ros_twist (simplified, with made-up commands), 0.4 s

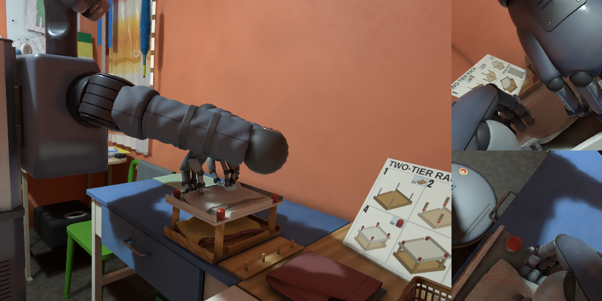R 355 -181 139, 0 -42 -91, 0 91 -42, 23, tips 15 28 124, 21 66 125, 4 66 125, -12 65 121, -27 66 109. L 477 -170 141, 0 -42 -91, -1 91 -42, 23, tips 15 -28 124, 21 -66 125, 4 -65 125, -13 -64 121, -28 -66 109. Base. Camera -246 -874 432, 70 69 -18, 71 -70 7

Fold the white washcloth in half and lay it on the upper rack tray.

right_twist: {linear: {x: 0.000, y: 0.001, z: 0.028}, angular: {x: 0.05, y: 0.01, z: 0.00}}
right_gripper: {position: 0.030}
right_thumb: {thumb_x: 0.000, thumb_y: -0.008, thumb_z: 0.000}
right_index: {index_x: 0.000, index_y: 0.006, index_z: 0.000}
right_middle: {middle_x: 0.000, middle_y: 0.008, middle_z: 0.000}
right_ring: {ring_x: 0.000, ring_y: 0.010, ring_z: 0.000}
right_little: {little_x: -0.001, little_y: 0.009, little_z: -0.001}
left_twist: {linear: {x: 0.000, y: -0.001, z: 0.029}, angular: {x: 0.05, y: 0.00, z: 0.00}}
left_gripper: {position: 0.030}
left_thumb: {thumb_x: 0.000, thumb_y: 0.009, thumb_z: 0.000}
left_index: {index_x: 0.000, index_y: -0.006, index_z: -0.001}
left_middle: {middle_x: 0.000, middle_y: -0.010, middle_z: 0.000}
left_ring: {ring_x: 0.000, ring_y: -0.011, ring_z: 0.000}
left_little: {little_x: -0.001, little_y: -0.011, little_z: 0.000}
cmd_vel: {linear: {x: 0.000, y: 0.000}, angular: {z: 0.000}}
